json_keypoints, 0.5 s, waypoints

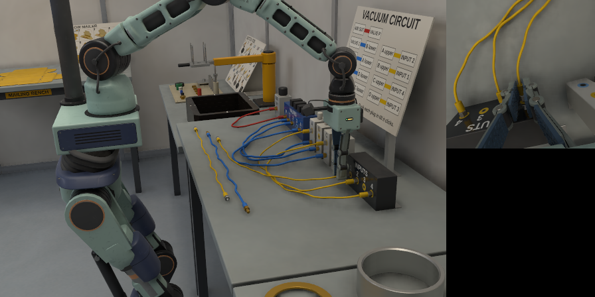R 589 -257 50, 0 0 -100, 0 100 0, 10. Base. Camera 93 -1393 564, 16 93 -34, 98 -19 -5
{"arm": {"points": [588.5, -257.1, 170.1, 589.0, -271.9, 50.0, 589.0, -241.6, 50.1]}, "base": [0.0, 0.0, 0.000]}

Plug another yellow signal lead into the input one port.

{"arm": {"points": [593.0, -256.9, 169.9, 593.0, -266.7, 49.9, 593.0, -246.7, 50.0]}, "base": [0.2, 0.0, 0.000]}
